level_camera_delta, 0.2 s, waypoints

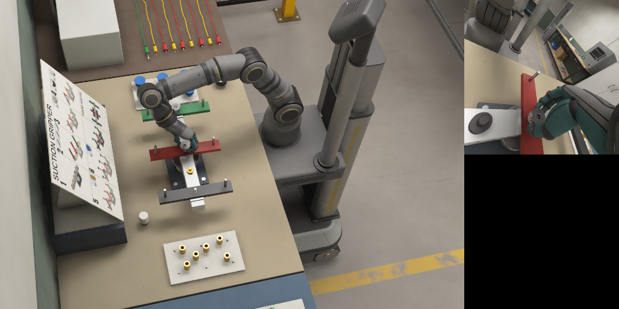R -75 1551 1100, 0 100 0, 89 0 -46, 27, tips 13 19 105, 20 59 105, 6 59 106. Base. Camera 2491, 4 82 57, 100 -5 0

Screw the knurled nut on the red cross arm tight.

R500499499500485500482t500504500i500495500m500494500 B500500500
